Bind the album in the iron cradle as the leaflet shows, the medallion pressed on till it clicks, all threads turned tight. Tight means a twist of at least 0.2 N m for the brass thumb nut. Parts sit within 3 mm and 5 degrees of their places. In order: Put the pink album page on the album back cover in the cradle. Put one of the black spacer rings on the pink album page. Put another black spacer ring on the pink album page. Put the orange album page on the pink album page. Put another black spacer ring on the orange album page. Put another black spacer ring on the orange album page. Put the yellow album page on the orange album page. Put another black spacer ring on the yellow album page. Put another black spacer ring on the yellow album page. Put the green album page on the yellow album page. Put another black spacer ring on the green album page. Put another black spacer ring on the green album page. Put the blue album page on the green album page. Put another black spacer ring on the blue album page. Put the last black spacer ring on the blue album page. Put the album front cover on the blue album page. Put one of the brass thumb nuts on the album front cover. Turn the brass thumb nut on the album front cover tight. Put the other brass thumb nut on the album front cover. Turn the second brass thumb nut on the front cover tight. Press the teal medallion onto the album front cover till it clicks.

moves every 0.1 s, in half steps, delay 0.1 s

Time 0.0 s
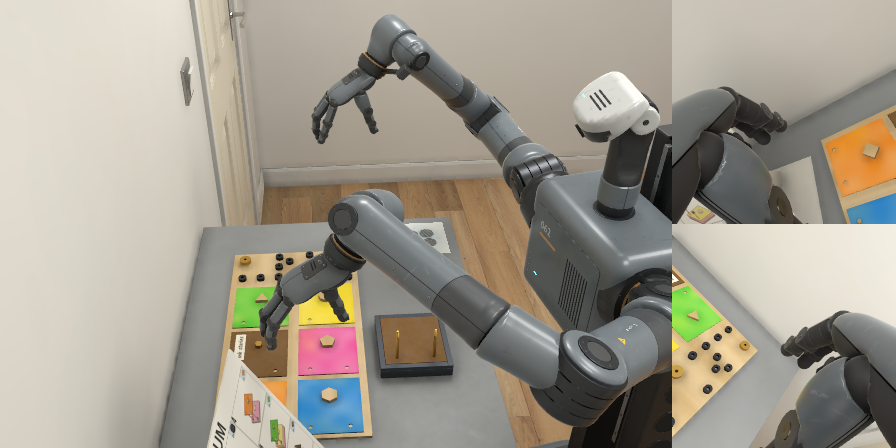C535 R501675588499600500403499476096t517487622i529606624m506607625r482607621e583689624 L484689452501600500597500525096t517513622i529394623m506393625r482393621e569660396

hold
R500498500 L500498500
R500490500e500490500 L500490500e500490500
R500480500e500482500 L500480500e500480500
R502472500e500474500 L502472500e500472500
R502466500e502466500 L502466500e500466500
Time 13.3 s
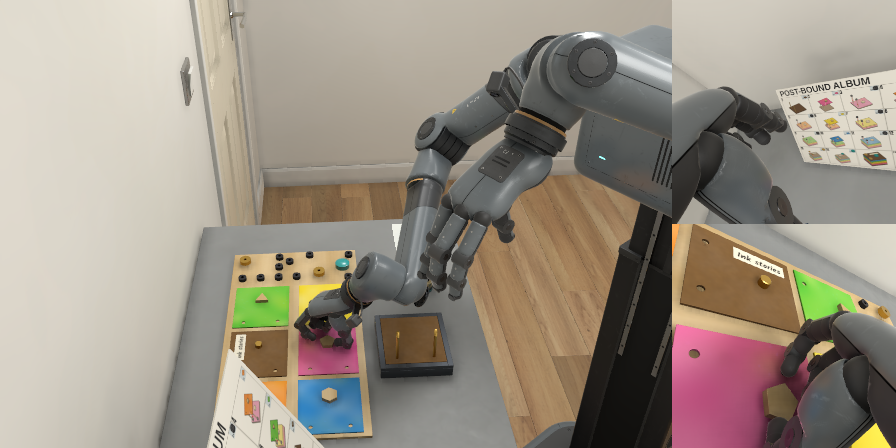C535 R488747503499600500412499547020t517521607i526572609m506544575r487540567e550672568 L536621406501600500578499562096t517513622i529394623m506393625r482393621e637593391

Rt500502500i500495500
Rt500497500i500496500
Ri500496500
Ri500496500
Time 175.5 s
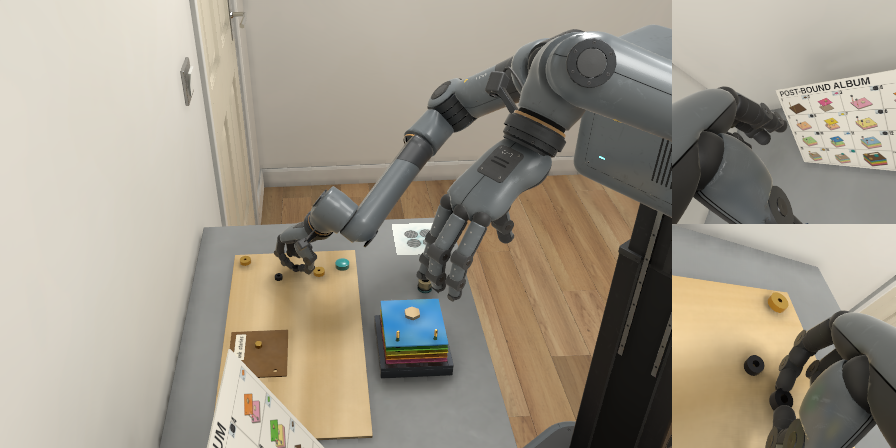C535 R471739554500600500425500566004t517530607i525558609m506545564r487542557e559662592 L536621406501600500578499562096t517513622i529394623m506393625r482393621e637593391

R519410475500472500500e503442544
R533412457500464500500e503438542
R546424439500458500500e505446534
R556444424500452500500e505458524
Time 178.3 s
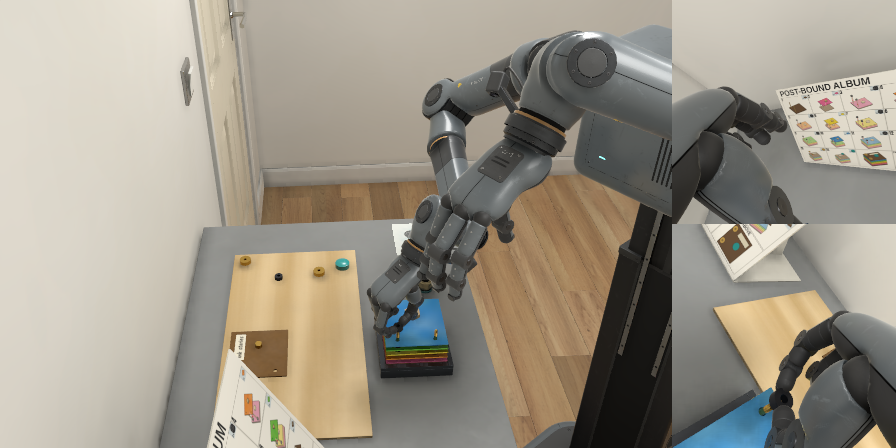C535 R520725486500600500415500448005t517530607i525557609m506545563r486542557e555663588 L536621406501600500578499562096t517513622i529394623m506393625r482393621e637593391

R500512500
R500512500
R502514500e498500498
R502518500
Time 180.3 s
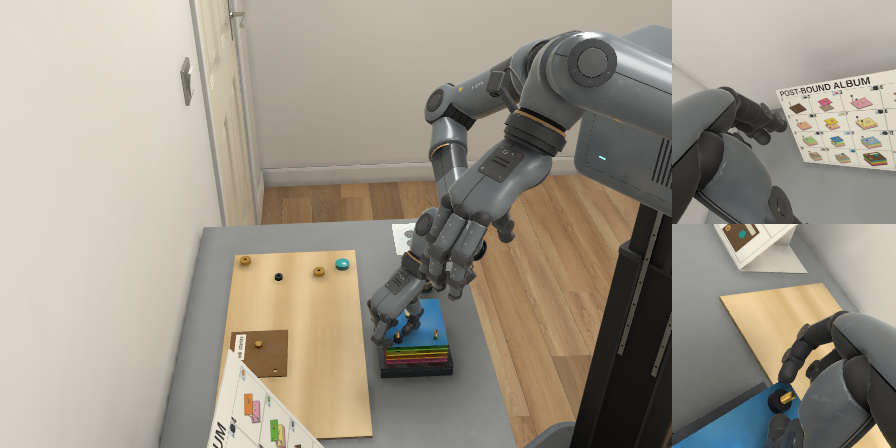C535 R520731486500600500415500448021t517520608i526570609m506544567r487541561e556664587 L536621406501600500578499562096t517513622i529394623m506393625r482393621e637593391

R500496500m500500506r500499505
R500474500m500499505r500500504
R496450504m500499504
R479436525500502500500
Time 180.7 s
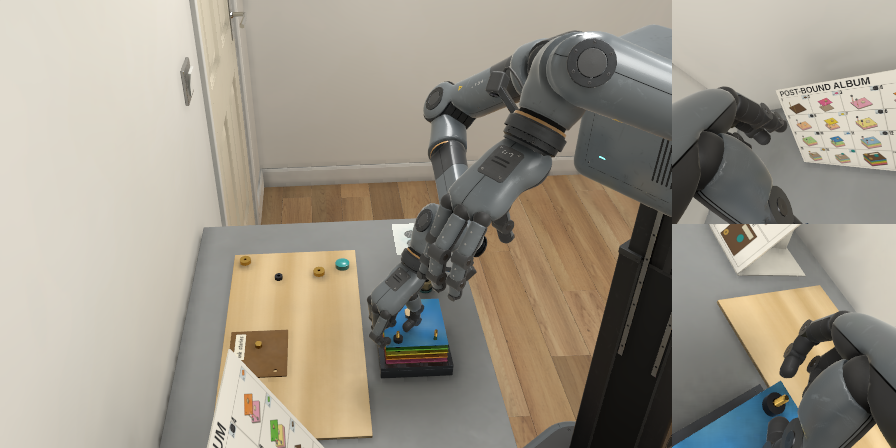C535 R520725486500600500415500448021t517521608i526572609m506544574r487540566e555662588 L536621406501600500578499562096t517513622i529394623m506393625r482393621e637593391

R457438549500504500500
R438460572500506500500
R426484586500510500500e499420542
R419498590502512500500
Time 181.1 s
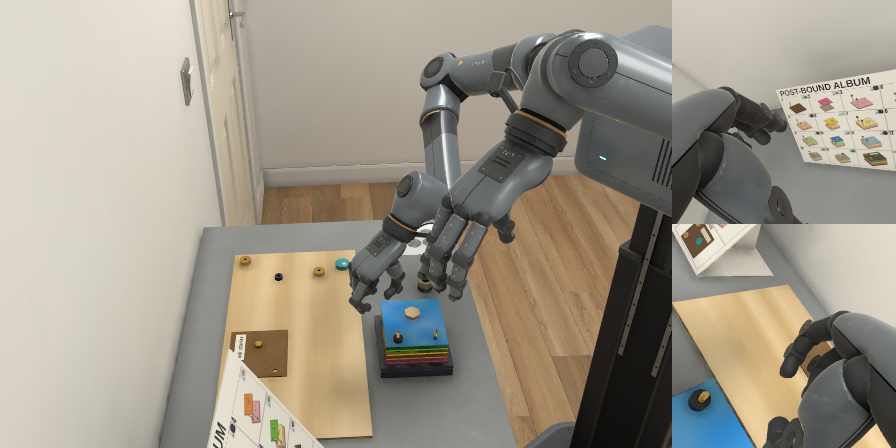C535 R509716498500600500413500451021t517521608i526572609m506544575r487540566e554651595 L536621406501600500578499562096t517513622i529394623m506393625r482393621e637593391

R419502590500512500500
R421502590500512500500
R421500590502512500500
R419500590502514500500
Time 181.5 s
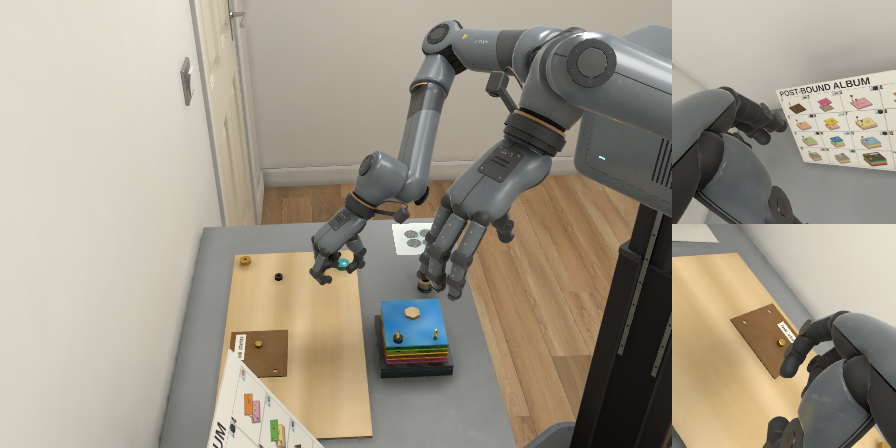C535 R490716520500600500408500460021t517521608i526572609m506544575r487540566e555634603 L536621406501600500578499562096t517513622i529394623m506393625r482393621e637593391

R421502590500514500500e500462506
R421510590500514502500e496476500
R421518588500514502500
R424536584500512500500
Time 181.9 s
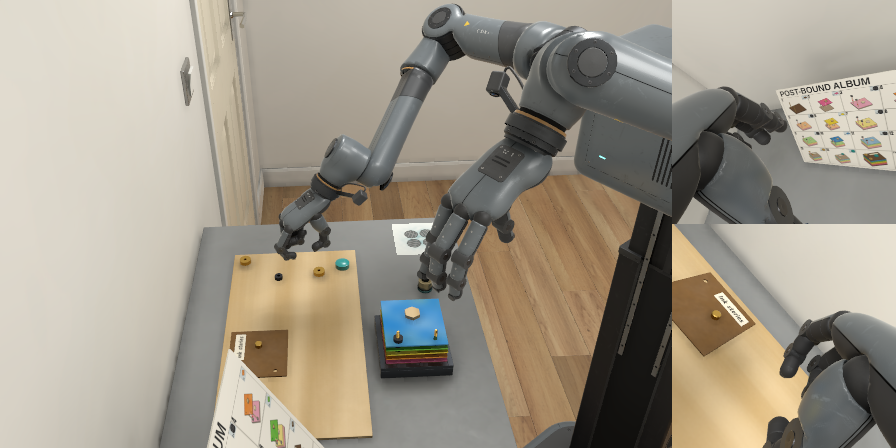C535 R472718540500600500405500470021t517521608i526572609m506544575r487540566e554629603 L536621406501600500578500562096t517513622i529394623m506393625r482393621e637593391

R432556574500510500500
R448578558502508502500
R467592537502508502500
R484582516
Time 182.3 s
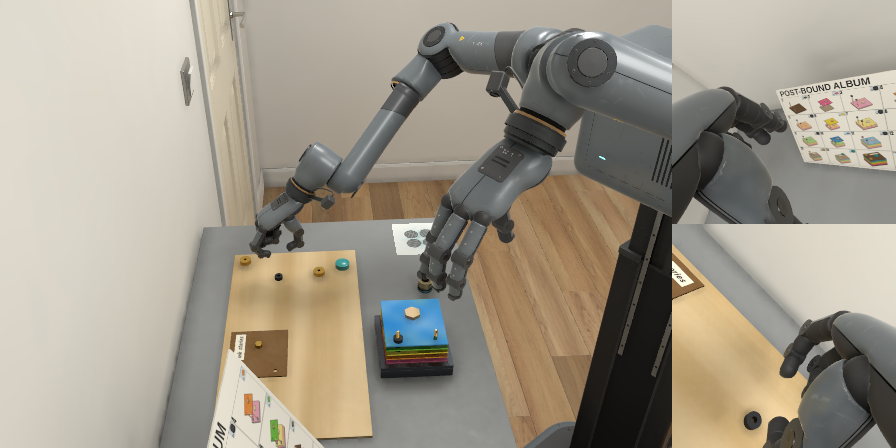C535 R460733553500600500403500476021t517521608i526572609m506544575r487540566e553642598 L536621406501600500578500562096t517513622i529394623m506393625r482393621e637593391

R496560504
R502530498
R504510498
hold
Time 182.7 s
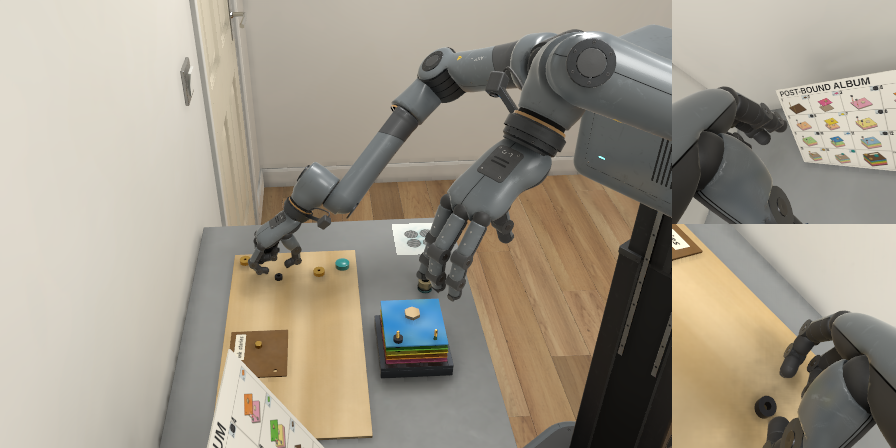C535 R460741554500600500403500477021t517521608i526572609m506544575r487540566e553649596 L536621406501600500578499562096t517513622i529394623m506393625r482393621e637593391

hold
R498518498t500503500i500497500
R498534498t500505500i500495500
R498532498
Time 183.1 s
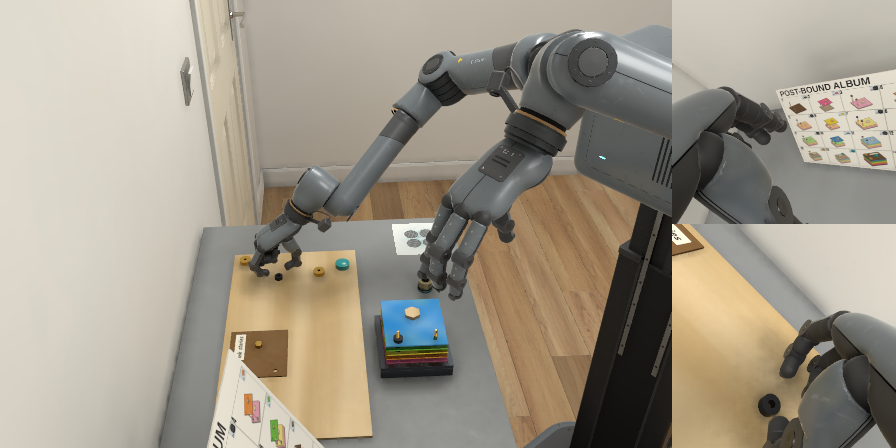C535 R460745554500600500403500477017t517523608i526570609m506544575r487540566e553652594 L536621406501600500578500562096t517513622i529394623m506393625r482393621e637593391

R498518498i500495500
R500508500t500502500i500495500
Ri500495500
R504504502t500502500i500495500
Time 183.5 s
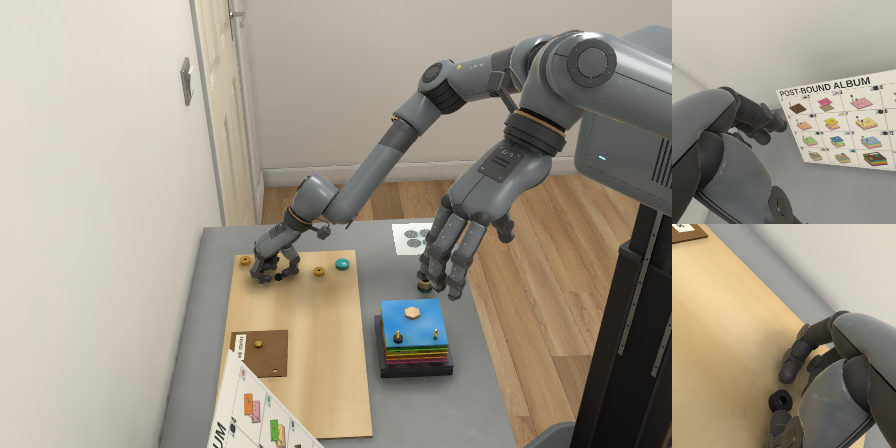C535 R459747554500600500403500477011t517526608i526564609m506544575r487540566e553654593 L536621406501600500578500562096t517513622i529394623m506393625r482393621e637593391

Rt500503500i500495500
Rt500503500i500495500
Rt500504500i500495500
Ri500495500
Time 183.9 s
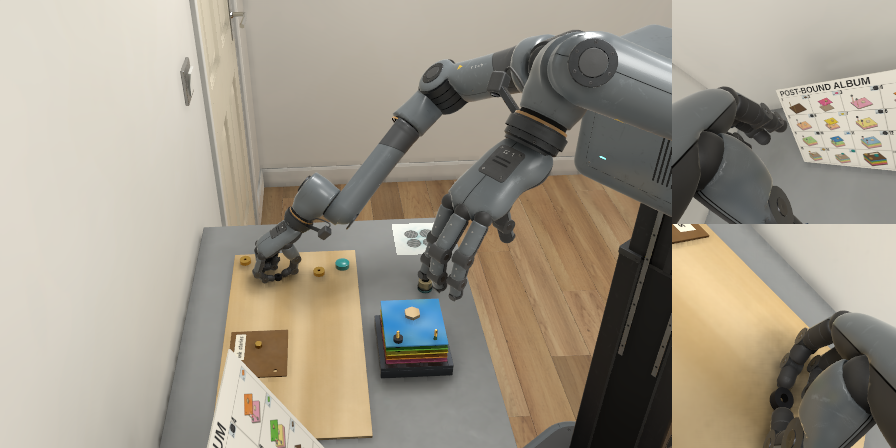C535 R459747554500600500403500477006t517529608i525559609m506544575r487540566e553654593 L536621406501600500578500562096t517513622i529394623m506393625r482393621e637593391

Rt500499500i500499500
Rt500502499i500498498m500500499r500500499
R500504502t501504498i500496497m500500497r500500497
R500498502t501505498i500495497
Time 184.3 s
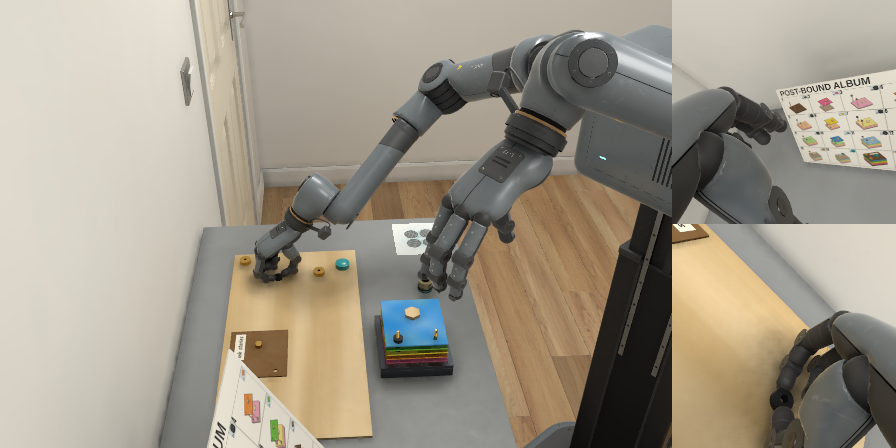C535 R459748554500600500403500477005t517529607i525558608m506544574r487540566e553654593 L536621406501600500578500562096t517513622i529394623m506393625r482393621e637593391

R500492502t501506498i500494498m500500497r500500497
R500482500m500500497r500500497
R500476500m500500497
R500482500m500500497r500500497
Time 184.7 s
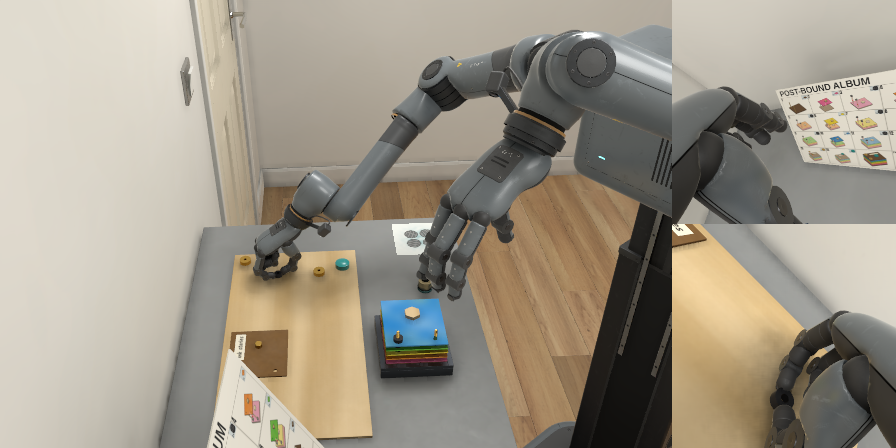C535 R459744554500600500403500477004t517530607i525558609m506544570r487540562e553652594 L536621406501600500578499562096t517513622i529394623m506393625r482393621e637593391

hold
Rm500500497r500500497
hold
R500496500
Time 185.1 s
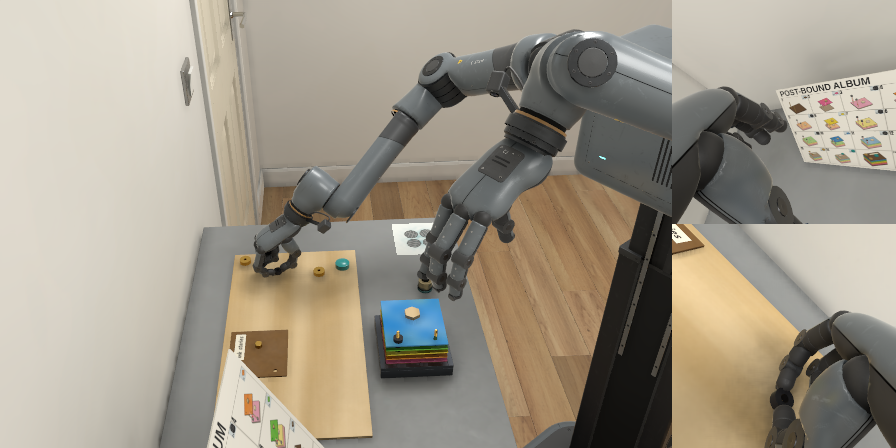C535 R459744554500600500403500477004t517530607i525558609m506544567r487540559e553651595 L536621406501600500578499562096t517513622i529394623m506393625r482393621e637593391

R502476498m500500497r500501499
R506450496500498500500
R516424490500496500500
R527406479500494500500m500501499r500501499e501410532
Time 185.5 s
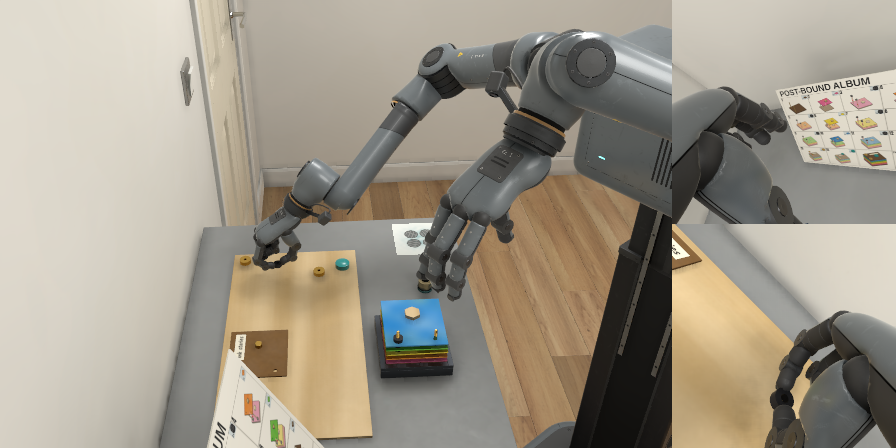C535 R461734553499600500403500475004t517530607i525558609m506544564r487541558e553643599 L536621406501600500578499562096t517513622i529394623m506393625r482393621e637593391

R547410461500492498500
R564426446500492498500
R578448434500490498500
R586466427500488498500
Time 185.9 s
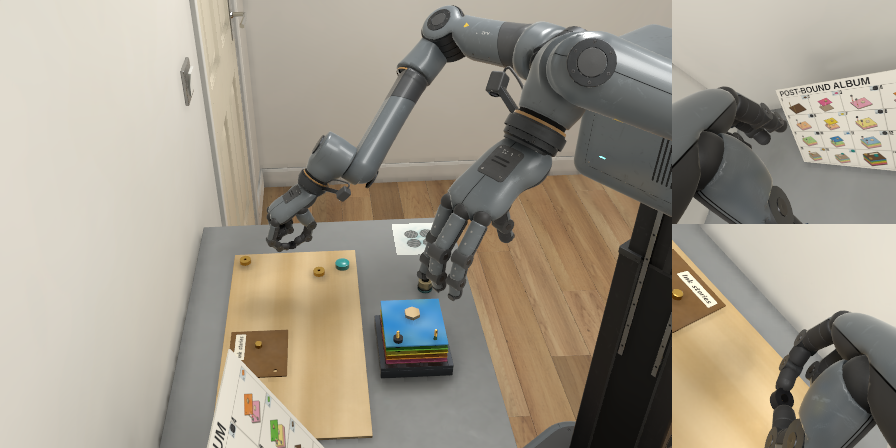C535 R471718544500600500405500470005t517530607i525558609m506545563r487542557e555629603 L536621406501600500578499562096t517513622i529394623m506393625r482393621e637593391

R588482425500488500500
R590492423498490500500
R590498423498490498500
R590500423500488498500e502530498
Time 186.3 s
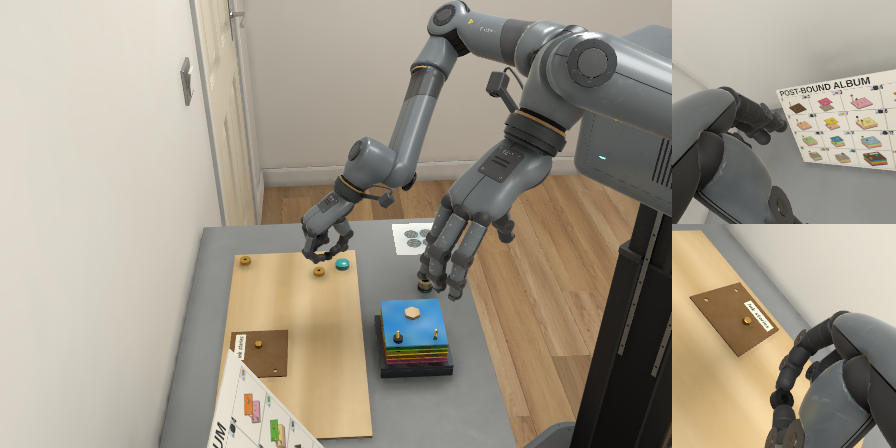C535 R493715525500600500408500462005t517530607i525558609m506545563r487542557e558629605 L536621406501600500578499562096t517513622i529394623m506393625r482393621e637593391

R588500421500488500500e496534492
R588500423500488500500e500548490
R590498423500488498500e502560486
R590498423498490498500e499568478
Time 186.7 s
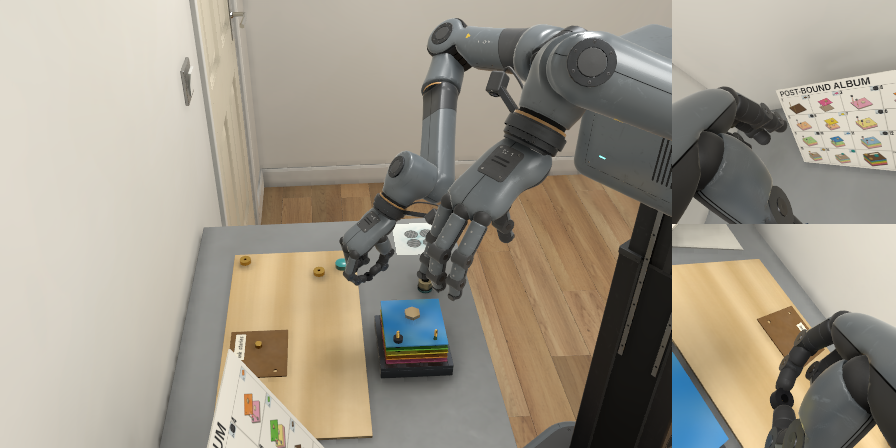C535 R512715508500600501411500454005t517530607i525558609m506545563r487542557e558640603 L536621406501600500578499562096t517513622i529394623m506393625r482393621e637593391

R588498423498492500500e497574468
R586500425500492500500
R580502430500492498500t501505499i499493496r500501500
R570506440500494498500
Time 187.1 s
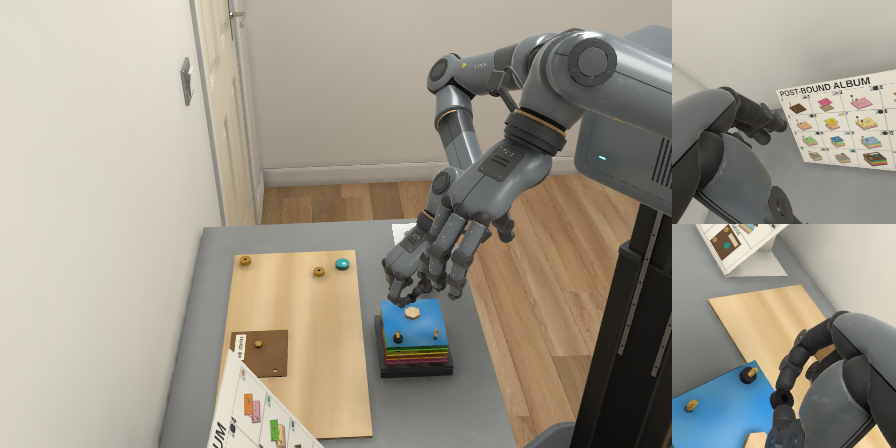C535 R531715492500600500414500448005t517530607i525558609m506545563r487542557e558657595 L536621406501600500578500562096t517513622i529394623m506393625r482393621e637593391

R545514461
R521522481
R508516496
hold
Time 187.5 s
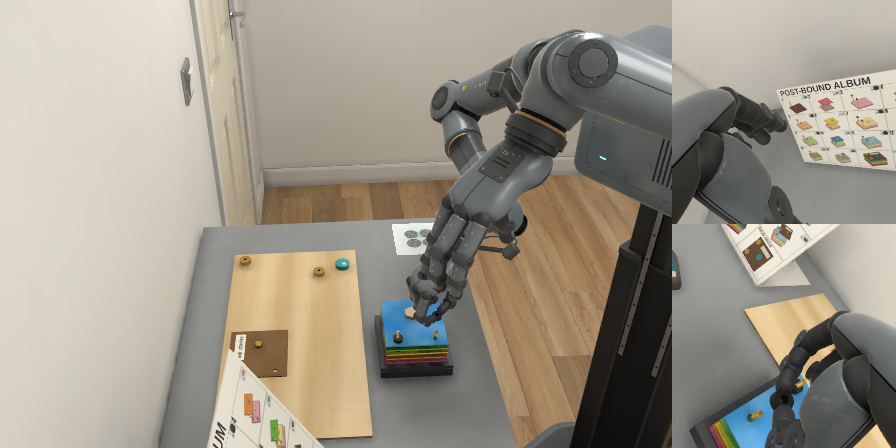C535 R538719486500600500415500448005t517530607i525557609m506545563r486543557e559664590 L536621406501600500578499562096t517513622i529394623m506393625r482393621e637593391

R500502502
hold
R500502500
R500512500
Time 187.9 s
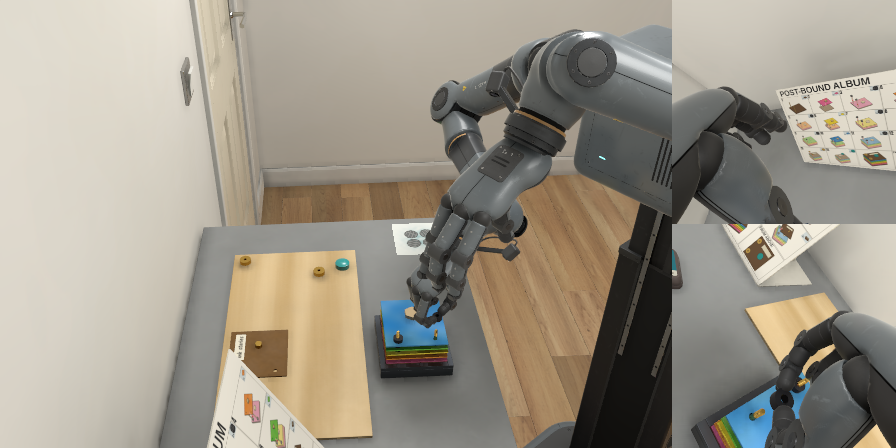C535 R538719486500600500415500447005t517530607i525557609m506545563r486543557e560664590 L536621406501600500578499562096t517513622i529394623m506393625r482393621e637593391

R500522500
R500524502
R500522502
R500518500e500502498
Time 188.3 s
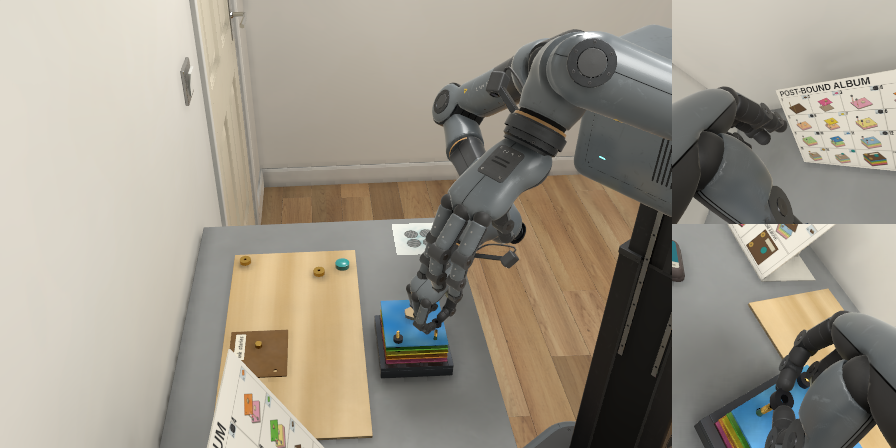C535 R538724486500600500415500447005t517530607i525557609m506545563r486543557e561666590 L536621406501600500578499562096t517513622i529394623m506393625r482393621e637593391

R500512500e498500498
R500510500e500502498
R502512500e504504498
R502516500e504504498
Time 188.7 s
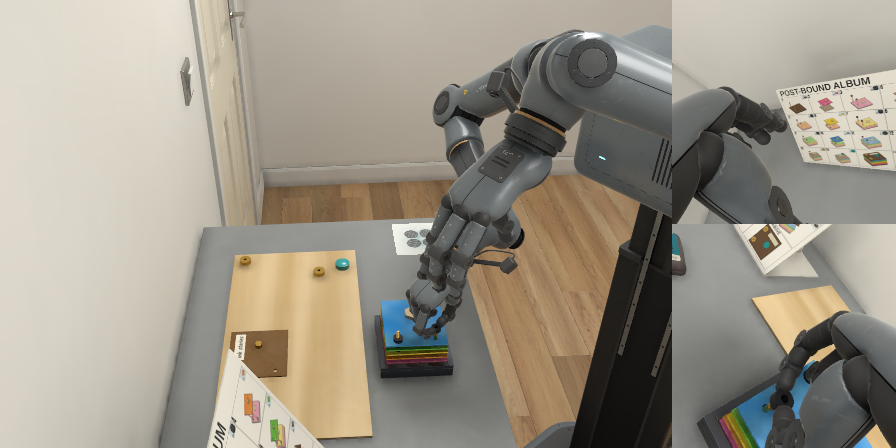C535 R538727486500600500415500447005t517530607i525557609m506545563r486543557e561666590 L536621406501600500578499562096t517513622i529394623m506393625r482393621e637593391

R500518500
R500518500
R500516500
R500510500
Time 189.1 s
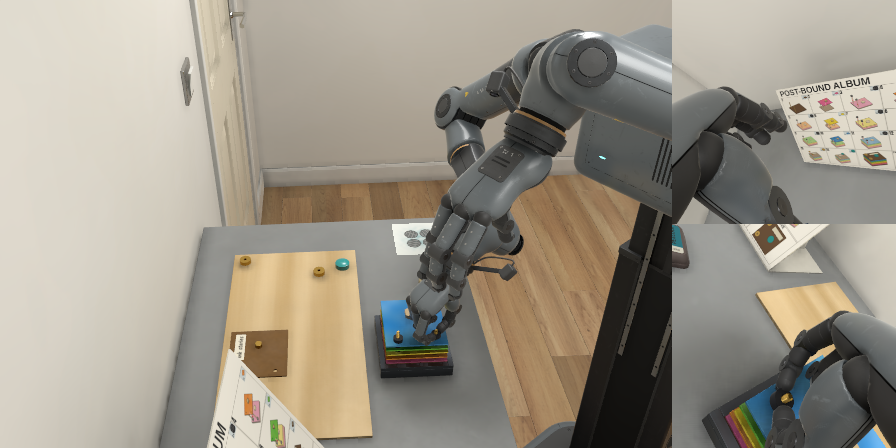C535 R538731486500600500415500447005t517530607i525557609m506545563r486543557e562667589 L536621406501600500578500562096t517513622i529394623m506393625r482393621e637593391

hold
hold
Rt501504499i500495497
Rt500501500i500498499
R500498500t500499500i500501500
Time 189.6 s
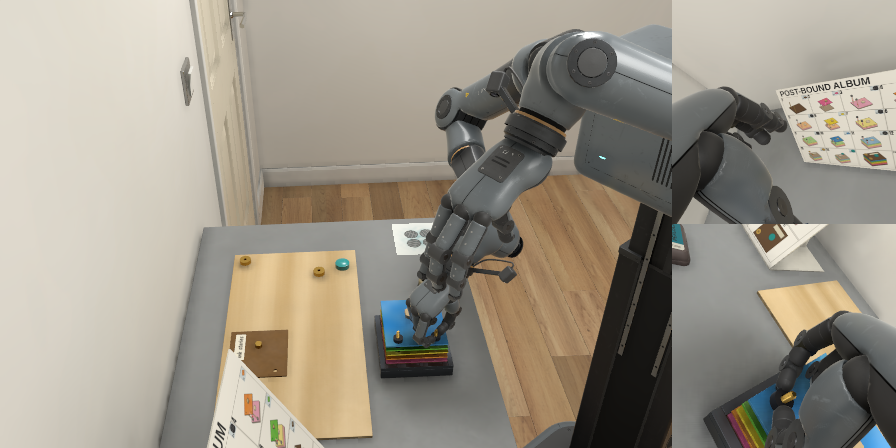C535 R538731486500600500415500447005t517530607i525558609m506545563r486543557e562667589 L536621406501600500578500562096t517513622i529394623m506393625r482393621e637593391

Rt500499500
Rt500498500i500502500
Rt500497500i500503500
Rt501494500i501508500m500500502r500499501
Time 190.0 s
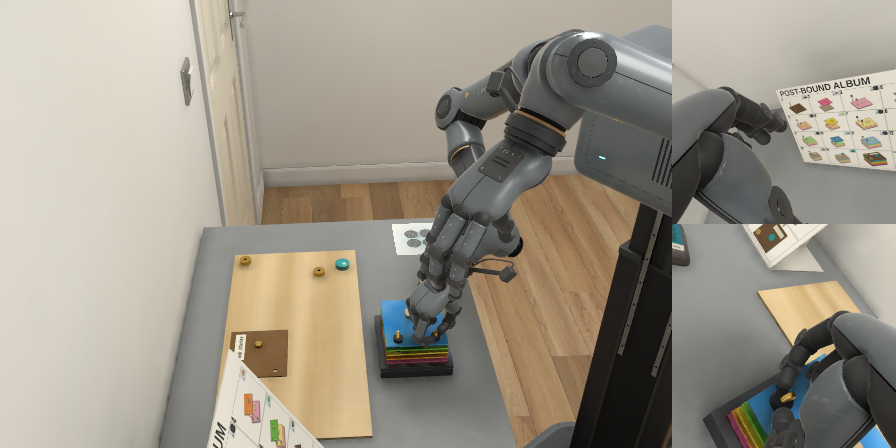C535 R538731486500600500415500447008t517527608i525560609m506545563r486543557e562667589 L536621406501600500578499562096t517513622i529394623m506393625r482393621e637593391

Rt500492500i501511500m500500506r500499505
Rt500495500m500498507r500497507
Rt500498500m500499508r500498507
R500496500r500499505
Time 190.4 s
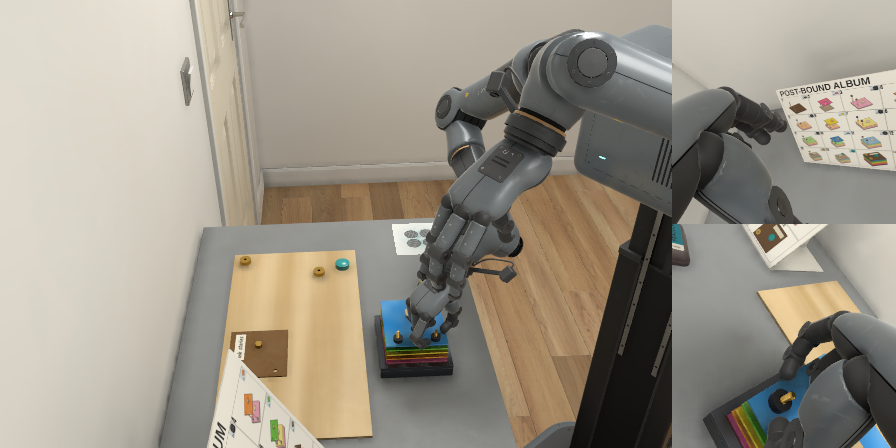C535 R538731486500600500415500447020t517521608i526570609m506543570r487540563e562667589 L536621406501600500578499562096t517513622i529394623m506393625r482393621e637593391

R502476500m500501504r500500503
R496452502r500500502
R472438507500504500500
R444436510500510500500m500500501
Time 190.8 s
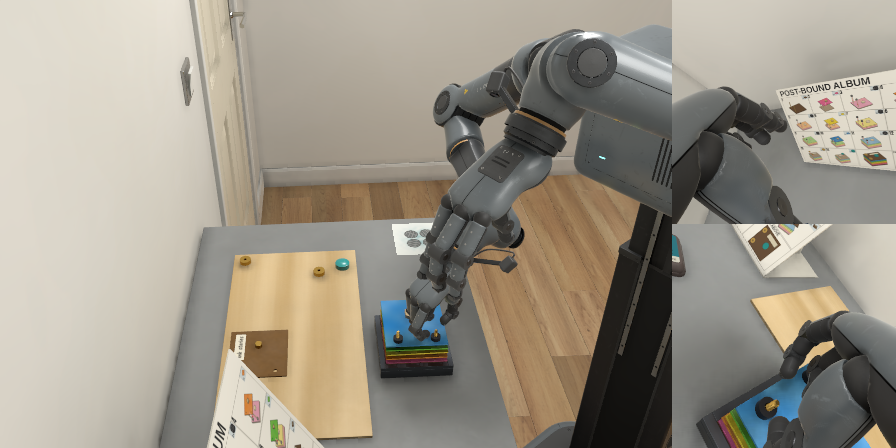C535 R537724487500600500415500448020t517521608i526571609m506544574r487540566e561666590 L536621406501600500578500562096t517513622i529394623m506393625r482393621e637593391

R414458514500516500500e470470499
R394484517500520500500e470474495
R386496517500524500500
R384500517502526502500
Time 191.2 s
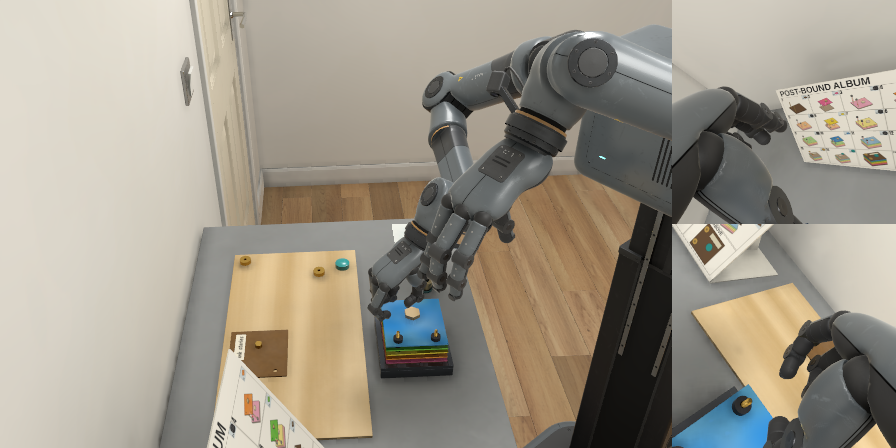C535 R514716490501600500408500462020t517521608i526571609m506544575r487540567e554659590 L536621406501600500578500562096t517513622i529394623m506393625r482393621e637593391

R387500519502528502500
R387500519500530502500
R387500519500530502500
R387504519500530502500e471504461
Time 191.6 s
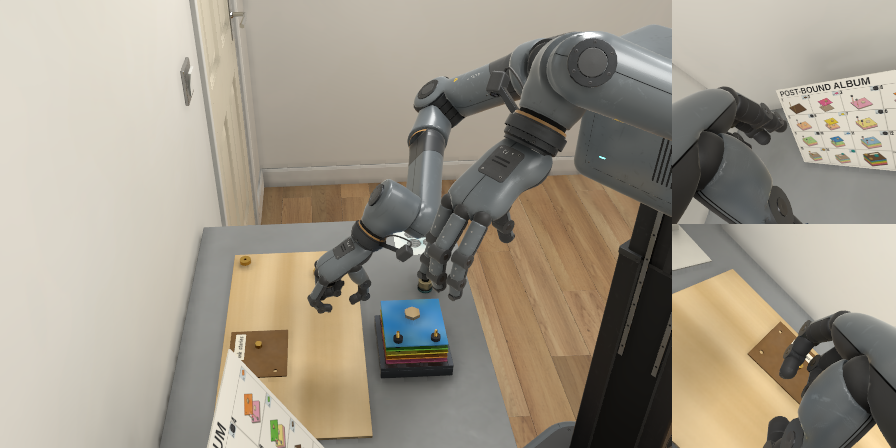C535 R492716494500600500402500480020t517521608i526571609m506544575r487540567e550660585 L536621406501600500578500562096t517513622i529394623m506393625r482393621e637593391

R387512519500530500500
R390520517500528500500
R396538515500526502500
R408558515500524502500
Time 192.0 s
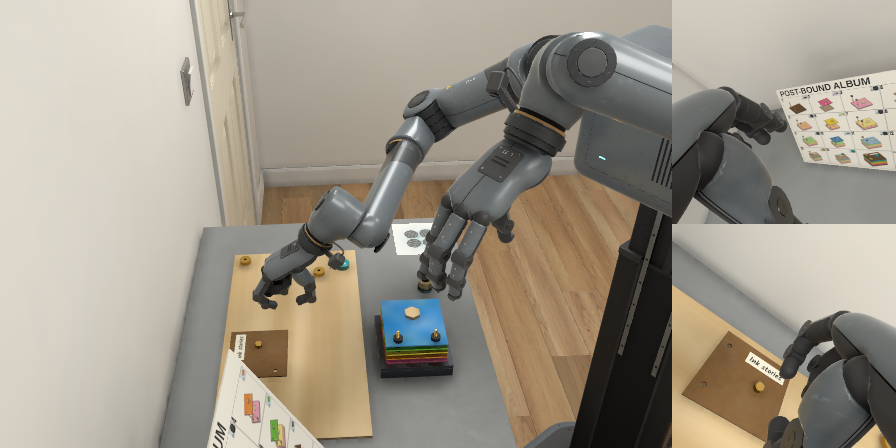C535 R465721499501600499400501504020t517521608i526571609m506544575r487540567e543663572 L536621406501600500578500562096t517513622i529394623m506393625r482393621e637593391

R430578512502520502500
R456588507502516504500
R480578503500510504500
R494554500
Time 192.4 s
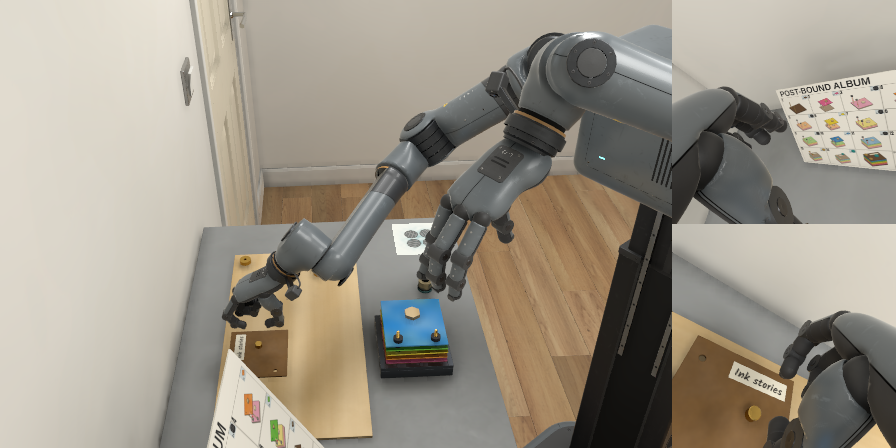C535 R454737501501600500401501517020t517521608i526571609m506544575r487540567e542668559 L535621406501600500578500562096t517513622i529394623m506393625r482393621e637593391

R502530500
Re498498498
hold
hold
